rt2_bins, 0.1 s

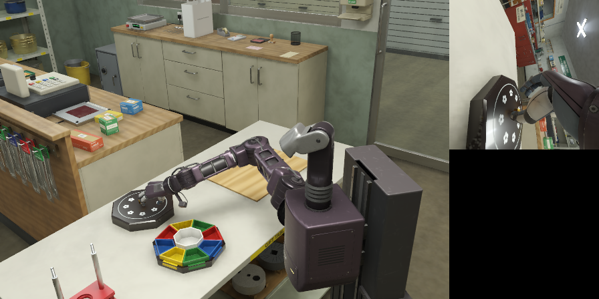R 480 -532 103, 23 -54 -81, 97 4 24, 42, tips 13 12 105, 20 66 105, 5 66 105, -8 34 56, -18 32 50. Base. Camera 405 878 1013, -13 -88 -46, -98 17 -5

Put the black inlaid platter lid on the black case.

0 135 118 127 124 138 124 122 128 128 128 128 128 128 128 128 128 128 128 128 128 128 128 128 128 128
